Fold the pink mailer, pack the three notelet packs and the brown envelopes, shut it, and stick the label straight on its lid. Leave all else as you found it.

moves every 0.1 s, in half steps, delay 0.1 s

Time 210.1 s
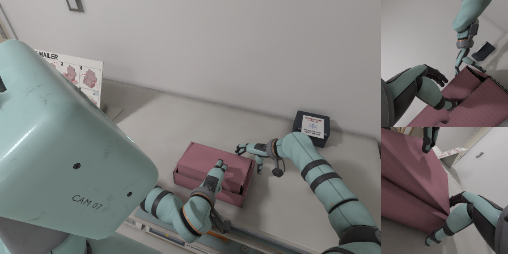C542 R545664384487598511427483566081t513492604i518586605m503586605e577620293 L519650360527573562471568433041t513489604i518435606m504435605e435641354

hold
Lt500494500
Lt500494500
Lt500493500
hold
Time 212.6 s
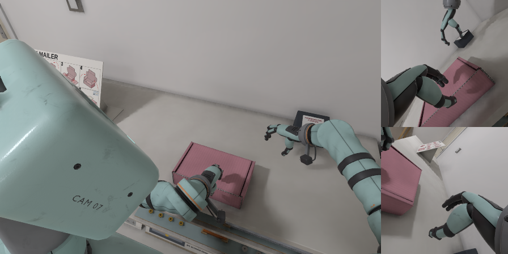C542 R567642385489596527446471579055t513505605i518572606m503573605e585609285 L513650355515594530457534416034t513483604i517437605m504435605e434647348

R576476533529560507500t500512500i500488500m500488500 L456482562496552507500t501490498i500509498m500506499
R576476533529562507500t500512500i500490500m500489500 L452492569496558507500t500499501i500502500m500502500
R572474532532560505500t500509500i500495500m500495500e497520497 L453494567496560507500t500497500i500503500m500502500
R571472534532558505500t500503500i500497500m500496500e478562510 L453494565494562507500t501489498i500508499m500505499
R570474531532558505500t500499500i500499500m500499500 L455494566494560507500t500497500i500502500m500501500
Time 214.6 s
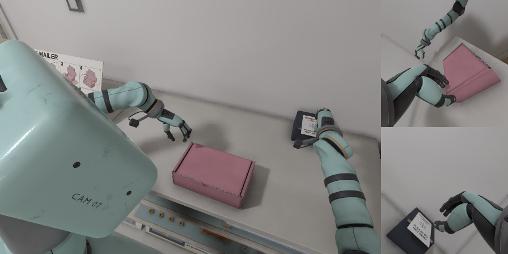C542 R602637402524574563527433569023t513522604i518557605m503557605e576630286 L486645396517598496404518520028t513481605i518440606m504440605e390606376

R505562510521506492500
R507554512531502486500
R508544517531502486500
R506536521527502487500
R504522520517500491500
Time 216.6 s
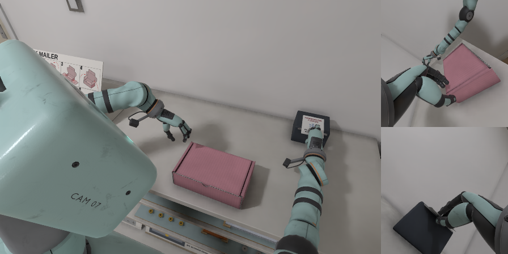C542 R606655410534550579519413546003t513531605i518545606m504546605e553643300 L486645396517598496404518520028t513481605i518440606m504440605e390606376

Rt502523491i499489494m500492497
Ri499488494m500492496
Rt502518492
Rm501491495
hold
Re490496512
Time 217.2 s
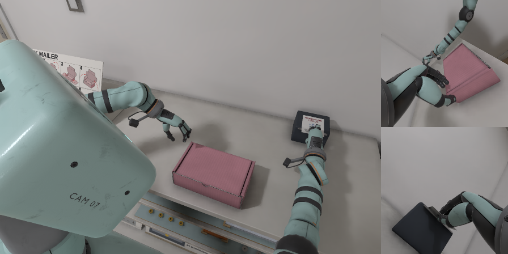C542 R606654410534550580519413546000t513536604i517545605m503545605e553643300 L486645396517598496404518520028t513481605i518440606m504440605e390606376

Rm500491496
R499498498
R501494498
R500484500
R500470500
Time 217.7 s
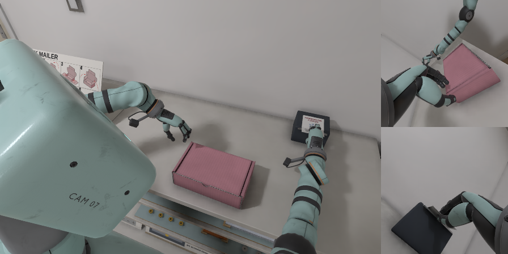C542 R606654410534550580519413546000t513536604i517544605m505545605e552643300 L486645396517598496404518520028t513481605i518440606m504440605e390606376

R501456498
R500440492 L499496498
R496426486t501515494
R491418481502500501500
R479424473e543490461
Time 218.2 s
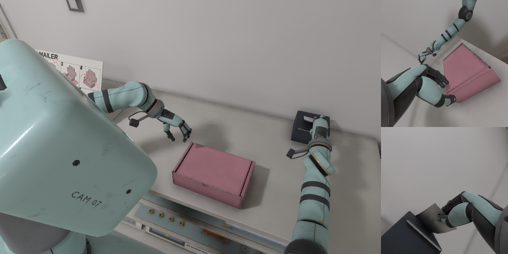C542 R606641409534550579520414546000t513537603i517544605m505544605e558642296 L486645396517598496404518520028t513481605i518440606m504440605e390606376

R454438465504500499500e528504456
R430458460505500497500e497528460
R412482459507500496500e464550466
R399498460510500495500
R397502461510500495500
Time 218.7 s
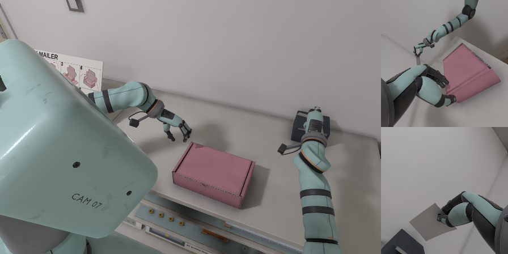C542 R591628400535547581519412543000t513537604i517544605m505544605e561647284 L486645396517598496404518520028t513481605i518440606m504440605e390606376

R399506461510500495500
R399506461512500495500
R399506460512500495500e419542472
R397506459509500497500e439530467
R397506461509502497500e449524468
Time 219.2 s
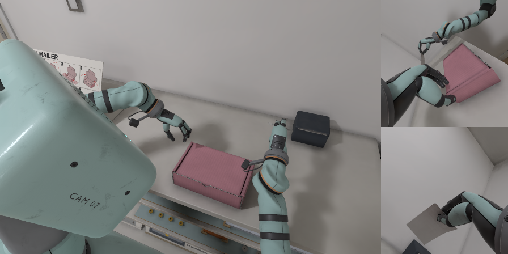C542 R563630389537538585515407534000t513537604i517544605m505544605e540662275 L486645396517598496404518520028t513481605i518440606m504440605e390606376

R399504461510502495500e459518469
R397504461510500495500e474512469
R397506461510500495500e488506476
R399506461510500495500e499502483
R399506461510500495500e504500495
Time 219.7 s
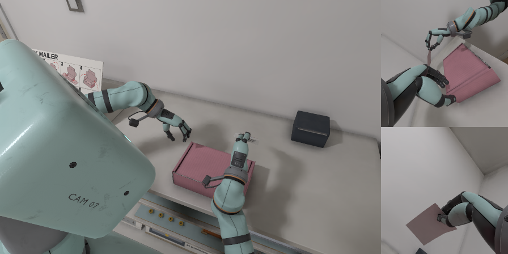C542 R534631378540529587512404526000t513537604i517544605m505544605e531666266 L486645396517598496404518520028t513481605i518440606m504440605e390606376

R405504463509500497500e505498504
R425504471507500496500e503498509
R451502483e503498511
R477500493
Rt500515493m500492495
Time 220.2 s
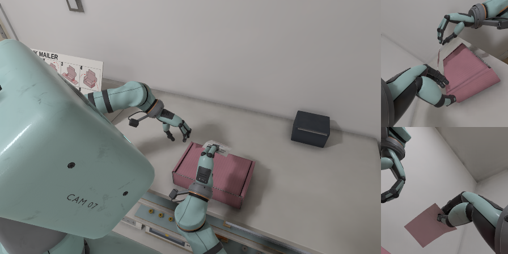C542 R512632370541521589509402519000t513537604i517544605m505544605e531666266 L486645396517598496404518520028t513481605i518440606m504440605e390606376

hold
hold
hold
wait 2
R503498497
R503500497
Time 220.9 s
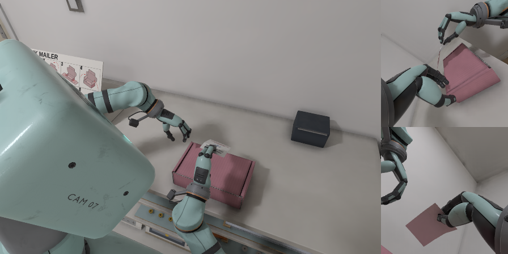C542 R512633370541521589509402519000t513536604i517544605m505543605e531666266 L486645396517598496404518520028t513481605i518440606m504440605e390606376

hold
hold
R499506498499498496500
R499518496497496491500
R499528496493494488500
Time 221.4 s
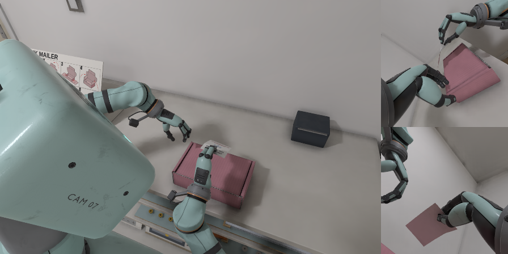C542 R512634370541521589507402520000t513536604i517544605m505543605e532666266 L486645396517598496404518520028t513481605i518440606m504440605e390606376

R497536495489494488500
R497538491487496496500
R497538489484498504500
R495536488479500508500
R493534488476500512500t500514494m499491495
